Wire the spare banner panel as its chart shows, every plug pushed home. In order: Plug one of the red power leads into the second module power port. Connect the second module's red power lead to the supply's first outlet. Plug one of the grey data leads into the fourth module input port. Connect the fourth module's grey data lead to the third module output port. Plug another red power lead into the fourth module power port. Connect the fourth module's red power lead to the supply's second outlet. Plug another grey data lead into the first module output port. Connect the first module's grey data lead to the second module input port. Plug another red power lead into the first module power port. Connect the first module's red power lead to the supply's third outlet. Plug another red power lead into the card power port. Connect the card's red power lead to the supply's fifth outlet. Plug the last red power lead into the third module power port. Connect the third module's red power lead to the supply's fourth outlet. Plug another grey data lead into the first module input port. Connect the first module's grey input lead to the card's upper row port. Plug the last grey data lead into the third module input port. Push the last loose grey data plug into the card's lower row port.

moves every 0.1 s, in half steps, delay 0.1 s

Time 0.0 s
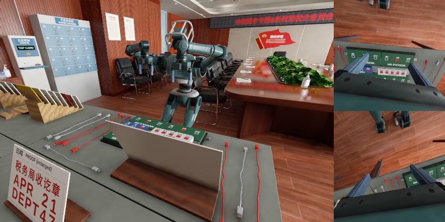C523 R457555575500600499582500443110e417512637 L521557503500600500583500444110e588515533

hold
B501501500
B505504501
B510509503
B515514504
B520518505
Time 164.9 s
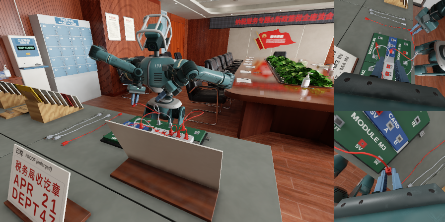C523 R446592501480596480417473451014e389512525 L489563445435569533545499589030e580547472

R565462417465514479500
R565462417465514479500e535488488
R565462417465514479500
R567460416465512477500
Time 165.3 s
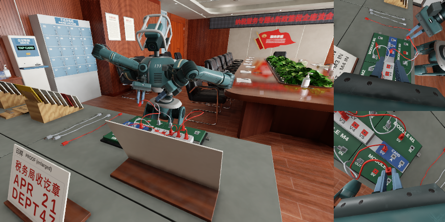C523 R460584484491590458409475467015e396510522 L489563445435569533545499589030e580547472

R567460416468512474500
R565460417468512474500
R564466419468510474500
R561480424470508474500
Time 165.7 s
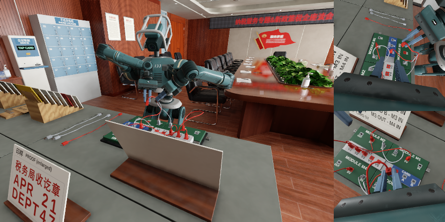C523 R474575467502579438403486480015e404512517 L489563445435569533545499589030e580547472

R550508438476506476500e532528476
R537536453482504482500
R523566473488502490500
R510588488495502496500
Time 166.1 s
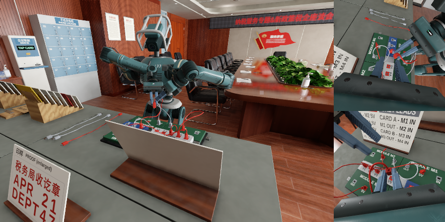C523 R484581454510567426401499485015e410519512 L489563445435569533545499589030e580547472

R503598497
R500596500e514554481
R499584502e510546486
R499566502e509540490
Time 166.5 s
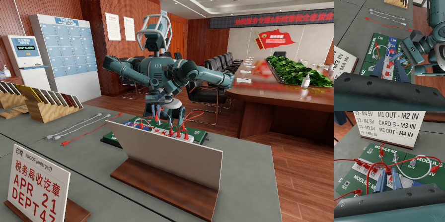C523 R484598454510566426401499486015e413531508 L489563445435569533545499589030e580547472

R499544502e506530494
R499526502e503516497
R499512502e502504499
hold
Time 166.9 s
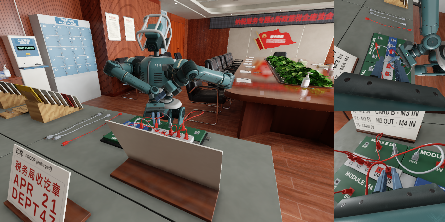C523 R484607454510566426401499486015e414535507 L489563445435569533545499589030e580547472

hold
hold
R500502500501500498500
R500506500
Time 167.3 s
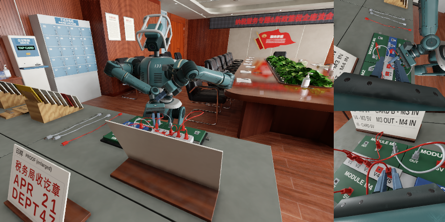C523 R484607454510566426401499486015e413535507 L489563445435569533545499589030e580547472

R500510500
R500512500
R500514500
R500512500
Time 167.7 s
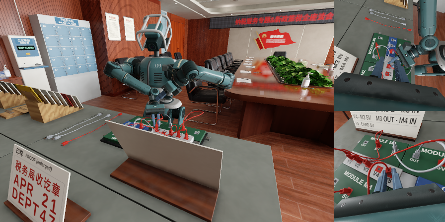C523 R484609454511566426401500486015e414537507 L489563445435569533545499589030e580547472

R500514500
R500516500
R498518499
R498522499504500499500
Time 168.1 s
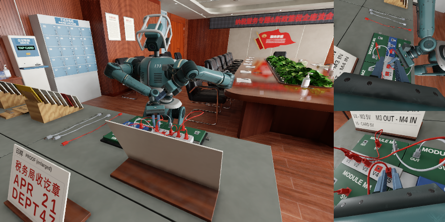C523 R484610454511565425401500486015e414538507 L489563446435569533545499589030e580547472

R498524499
R500522500
R500524500
hold
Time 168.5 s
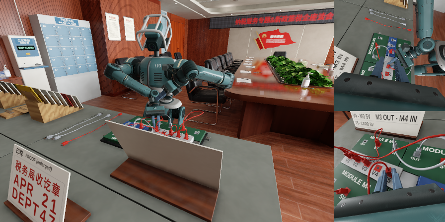C523 R484611454511565424401500486015e414539507 L489563446435569533545499589030e580547472

hold
R498514499
R500504500506498502515
R500502500
R501498498504500501500
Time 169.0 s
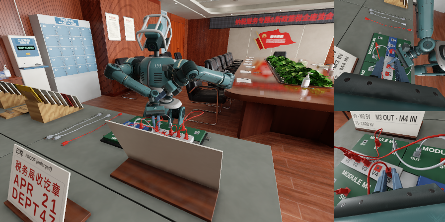C523 R484611454511566426401500485027e413539507 L489563445435569533545499589030e580547472

hold
R499498502
R498492508
R496480520e493478504
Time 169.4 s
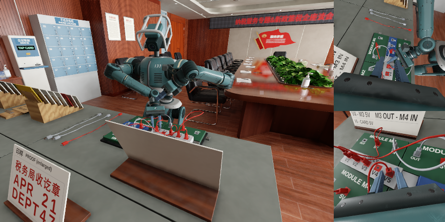C523 R484610455511567426401500485030e413538507 L489563445435569533545499589030e580547472

R495460538e489464507
R492440554500500500503e478454512
R489422565e474442517
R489412572e475434522
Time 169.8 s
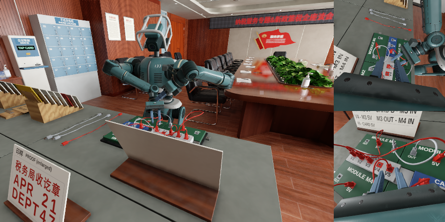C523 R482599465511567426401500485033e409529509 L489563445435569534545499589030e580547472

R492400560e479430527
R491392543e473430534
R479396521502494507500e464432541
R462406501503488518500
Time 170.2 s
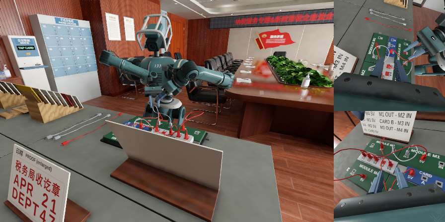C523 R481580474511567426401500485033e403515516 L489563445435569533545499589030e580547472

R436428485503476530500
R411456475505468539500
R392486471506460548500
R380506468509454553500
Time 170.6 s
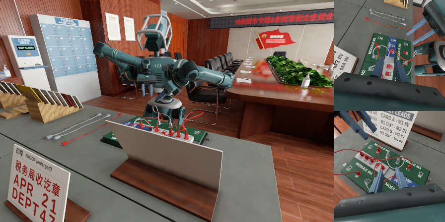C523 R466567471508571430408478467033e389507528 L489563445435569533545499589030e580547472

R378524467509452553500
R378534467510452551500e442508547
R381542470512450552500
R384542469512450550500
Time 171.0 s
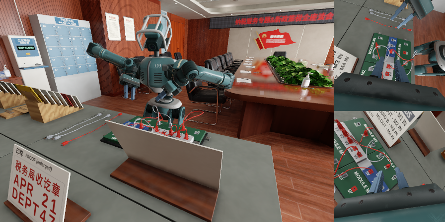C523 R440572464503578437438452438033e376509537 L489563445435569533545499589030e580547472

R382546468513448548500
R381548470513446546500
R381546470513446546500
R384544469514446544500e483522509
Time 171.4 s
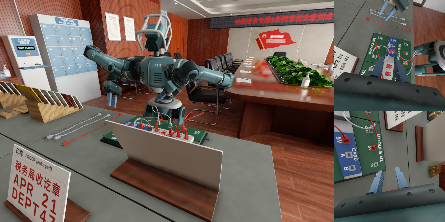C523 R416582458498583444484445418033e369515542 L489563445435569533545499589030e580547472

R382546468516444543500e487524502
R384546469516444543500
R384548469517442541500
R388550470519440539500
